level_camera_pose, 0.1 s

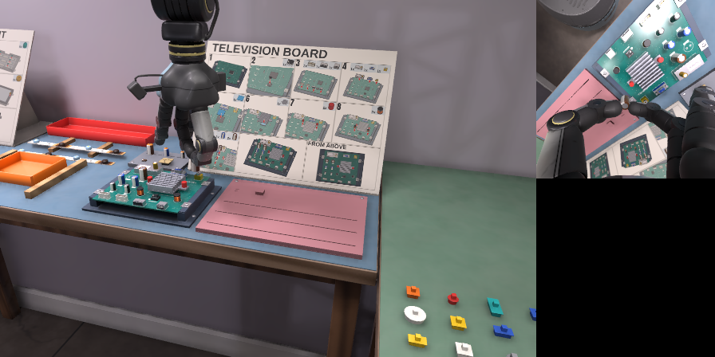R -130 294 690, 0 100 1, -50 0 87, 9, tips 0 -18 158, 30 115 165, 0 14 160, -30 118 163. Camera 379, 1 43 90, 100 -2 0
R468574423500600501450500587009t500500500i500500500m500500500r500500500

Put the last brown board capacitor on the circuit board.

R454574428500600501450499586007t500501499i500505495m500499499
